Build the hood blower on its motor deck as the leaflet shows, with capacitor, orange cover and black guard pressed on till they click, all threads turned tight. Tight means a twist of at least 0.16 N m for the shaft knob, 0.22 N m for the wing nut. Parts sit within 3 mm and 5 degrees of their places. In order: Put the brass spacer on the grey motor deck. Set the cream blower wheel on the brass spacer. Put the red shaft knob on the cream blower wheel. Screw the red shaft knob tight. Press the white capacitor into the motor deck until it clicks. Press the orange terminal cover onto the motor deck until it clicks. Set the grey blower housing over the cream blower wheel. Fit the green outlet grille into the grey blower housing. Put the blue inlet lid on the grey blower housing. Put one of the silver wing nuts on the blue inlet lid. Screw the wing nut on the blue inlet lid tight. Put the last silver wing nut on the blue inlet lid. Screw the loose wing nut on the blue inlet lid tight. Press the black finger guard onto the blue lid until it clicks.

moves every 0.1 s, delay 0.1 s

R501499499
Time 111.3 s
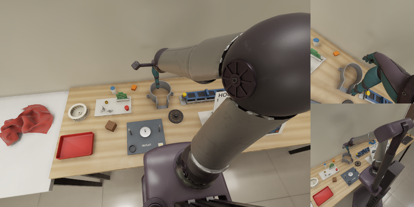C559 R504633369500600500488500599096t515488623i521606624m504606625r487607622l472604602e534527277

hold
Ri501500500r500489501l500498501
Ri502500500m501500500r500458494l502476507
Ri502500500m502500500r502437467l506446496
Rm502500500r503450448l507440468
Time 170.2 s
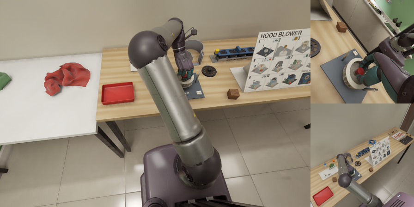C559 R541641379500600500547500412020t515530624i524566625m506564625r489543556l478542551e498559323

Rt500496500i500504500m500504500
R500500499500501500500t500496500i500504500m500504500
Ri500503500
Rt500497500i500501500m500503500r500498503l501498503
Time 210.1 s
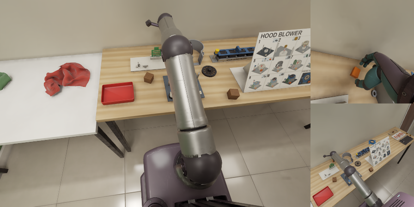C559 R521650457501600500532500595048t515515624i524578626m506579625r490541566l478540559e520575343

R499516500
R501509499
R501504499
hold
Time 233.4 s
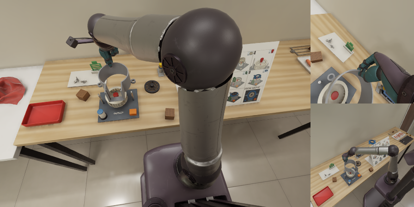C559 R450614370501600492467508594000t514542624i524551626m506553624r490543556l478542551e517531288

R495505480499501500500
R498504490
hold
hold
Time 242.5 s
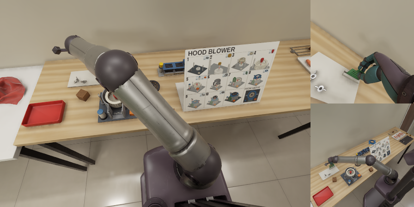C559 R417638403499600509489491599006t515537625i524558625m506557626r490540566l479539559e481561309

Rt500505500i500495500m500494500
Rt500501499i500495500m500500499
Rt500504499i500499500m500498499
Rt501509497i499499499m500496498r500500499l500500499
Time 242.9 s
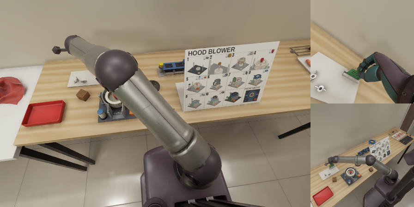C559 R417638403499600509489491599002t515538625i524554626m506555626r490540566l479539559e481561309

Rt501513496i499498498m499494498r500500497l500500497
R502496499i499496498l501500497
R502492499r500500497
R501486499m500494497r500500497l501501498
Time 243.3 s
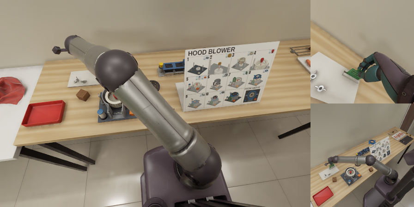C559 R417638403499600509489491599000t515540625i524555625m506555626r490540563l479539557e481561308

R501483499l501500498
R501483499r500500497l500500498
R501486499l500500498
R501491499r500501497l500500498
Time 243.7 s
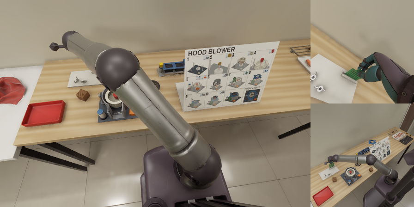C559 R417633403499600509489491599000t515540625i524555625m506554626r490540560l479539554e482560308

hold
Rl500501498
hold
Rr499501499
hold
R502494499r500501499l500501499
R502485498
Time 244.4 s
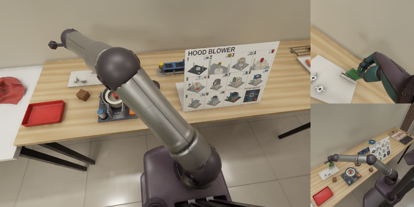C559 R417632403499600509489491599000t515540625i524555625m506554626r490541557l479540551e483559308

R504471493
R507457486r499502499
R514451474500500499500
R521452459500499498500
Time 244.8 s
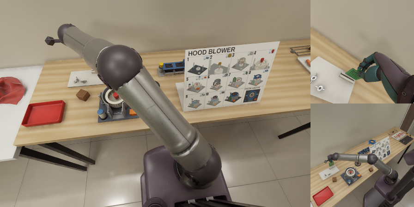C559 R418625401499600509489491599000t515540625i524555625m506554626r490542556l478541551e485556306

R527461446
R532473437500499498500
R534484433500499497500
R535493431500499497500
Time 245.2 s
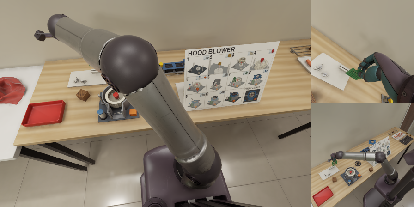C559 R425611386500600509488491599000t515540625i524555625m506554626r489543556l478541550e494542294

R535497430500499497500
R536499430500498497500
R536500430500498497500
R536501430499499497500
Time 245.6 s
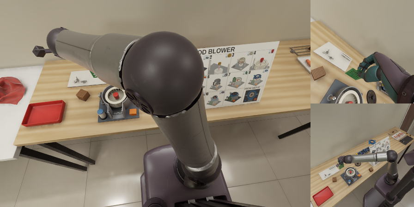C559 R436609364503599510486491599000t515540625i524555625m506554626r489543556l478541550e507532279

R535503430499499497500
R535505432499499497500
R532509438500499497500
R527513449500499497500
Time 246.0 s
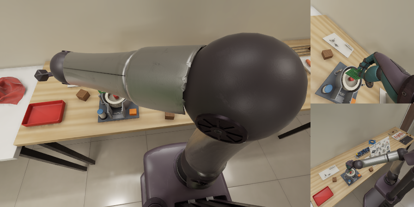C559 R447610341506599510484491598000t515540625i524555625m506554626r489543556l478541550e524527270

R519515463
R511515477
R506511488
hold
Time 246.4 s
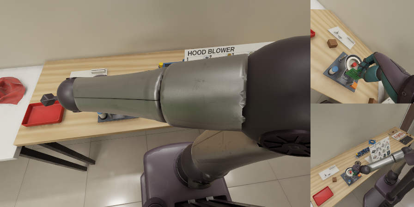C559 R455615326508599510483491598000t515540625i524555625m506554626r489543556l478541550e533526268

hold
hold
hold
hold
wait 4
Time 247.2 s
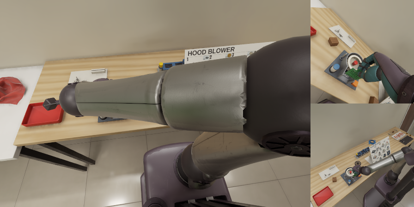C559 R455616326508599510483492598000t515540625i524555625m506554626r489543556l478541550e533526268

R501504501
R502508502500499499500
R502510502
R502509501
R500506500
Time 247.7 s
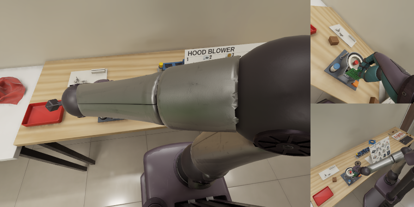C559 R455619326509599510482492598000t515540625i524555625m506554626r489543556l478541550e532526268

R499504500
R499502500500500501500
R501501500500500502500
R503501500500500503500
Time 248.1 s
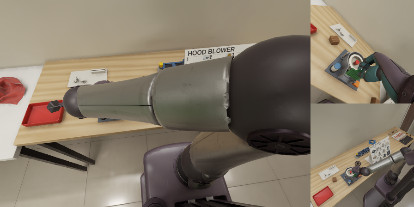C559 R455620326509599510482492598000t515540625i524555625m506554626r489543556l478541550e530526268

R504500500500500504500
R504501500500500504500
R504501500499500504500
R504501500499500504500
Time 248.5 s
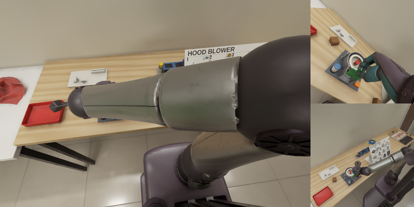C559 R455621326505599510482491598000t515540625i524555625m506554626r489543556l478541550e532526268

R504500500
R504501500500500503500
R504501500
hold
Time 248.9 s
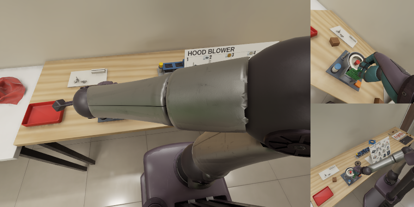C559 R456621327501600509483492598000t515540625i524555625m506554626r489543556l478541550e534526268

R502500500
hold
hold
R502504500500500501500
R502509500
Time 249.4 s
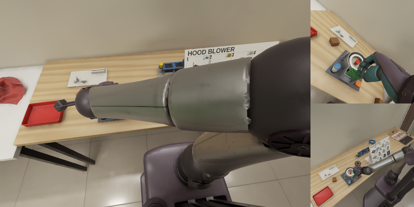C559 R457622327501600509483491598000t515540625i524555625m506554626r489543556l478541550e534526268

R502516500
R502520500
R501524500
R501526500
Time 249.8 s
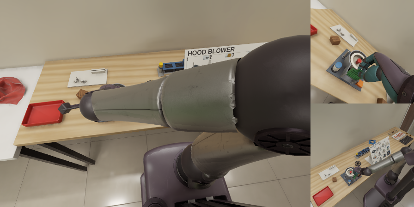C559 R457627327500600509483491598000t515540625i524555625m506554626r489543556l478541550e532526268

R502526499
R502523499
R501517500
R501512500
